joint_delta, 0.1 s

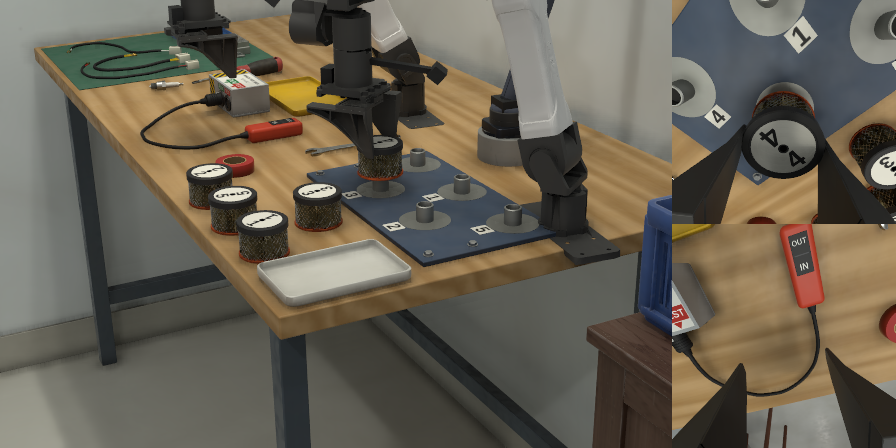R joints 0 24 73 81 89 -2, 400 -296 127, 1 2 -100, -4 100 2, 75. L joints 49 15 97 68 90 2, 250 78 81, 0 0 -100, 74 68 0, 69. Camera 786 1589 626, -27 -88 -39, -95 31 -3

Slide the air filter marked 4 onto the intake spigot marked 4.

L538500463528500530496
